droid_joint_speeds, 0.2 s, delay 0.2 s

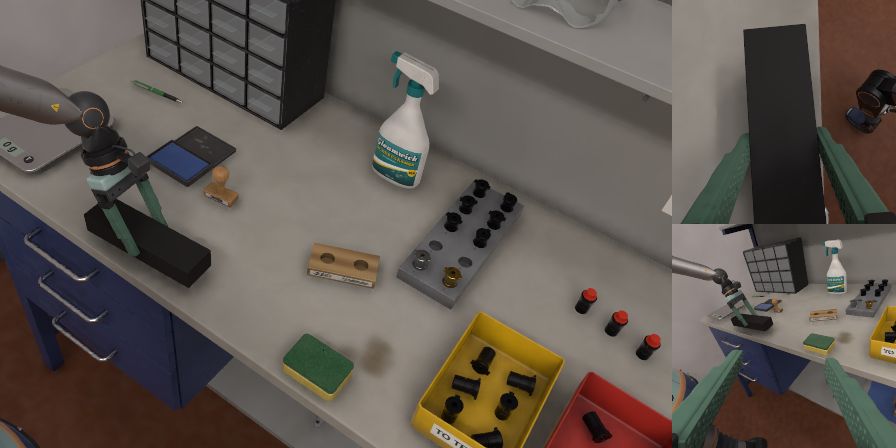R joints 38 33 -5 111 -72 87 -15, 406 -107 278, 4 96 -28, 94 -13 -31, 80. L joints 45 122 -77 111 -49 47 -70, 256 503 57, 31 -27 -91, -65 -76 1, 60. Torso joints 333. Camera 342 -280 917, 20 66 -72, 98 -18 11

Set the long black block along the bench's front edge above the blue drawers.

[0.00, 0.00, 0.00, 0.00, 0.00, 0.00, 0.00, 0.00, -0.01, -0.09, -0.14, -0.06, -0.03, -0.14, -0.11, 0.38, 0.000]
